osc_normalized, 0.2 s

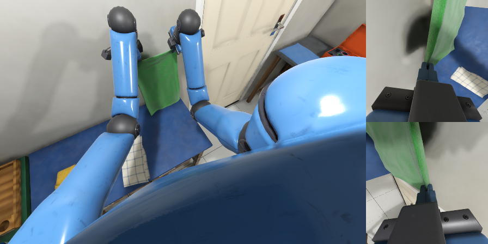R 656 -307 1183, 62 -3 -79, 79 2 62, 5. L 658 -102 1184, 41 0 -91, -91 0 -41, 4. Base. Camera 87 -32 1613, 41 -23 -88, -50 -87 0

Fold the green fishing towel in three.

[0.025, -0.009, 0.055, -0.010, -0.026, 0.000, 1.00, 0.024, -0.003, 0.060, 0.006, -0.022, 0.001, 1.00, 0.000, 0.000, 0.000]
